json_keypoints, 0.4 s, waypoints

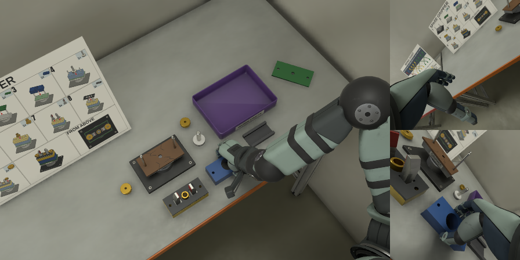R 471 -177 26, 0 0 -100, 96 -26 0, 49, tips 13 10 105, 18 71 105, 3 71 106, -10 70 102. L 438 352 172, 0 0 -100, -100 0 0, 81, tips 13 10 103, 18 -89 104, 3 -89 105, -11 -90 102. Base. Camera 242 156 1039, 32 -31 -89, -76 -65 -5
{"right": {"points": [471.2, -176.9, 146.1, 438.1, -167.7, 26.1, 504.4, -185.8, 26.1], "thumb": [13.0, 9.6, 104.7], "index": [17.6, 71.0, 105.3], "middle": [3.4, 70.7, 105.8], "ring": [-10.4, 70.4, 102.3]}, "left": {"points": [438.2, 352.2, 292.0, 387.7, 352.1, 172.1, 488.3, 352.1, 171.9], "thumb": [12.6, 10.3, 103.3], "index": [17.7, -89.0, 104.3], "middle": [3.4, -89.5, 105.3], "ring": [-10.5, -90.1, 102.1]}, "base": [0.0, 0.0, 0.000]}

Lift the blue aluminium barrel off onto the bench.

{"right": {"points": [471.2, -176.9, 146.2, 433.3, -166.5, 26.2, 509.0, -187.1, 26.2], "thumb": [13.0, 3.6, 104.7], "index": [17.7, 74.8, 105.4], "middle": [3.4, 74.4, 105.8], "ring": [-10.4, 76.2, 102.3]}, "left": {"points": [438.3, 352.1, 292.0, 387.7, 352.0, 172.1, 488.3, 351.9, 171.9]}}
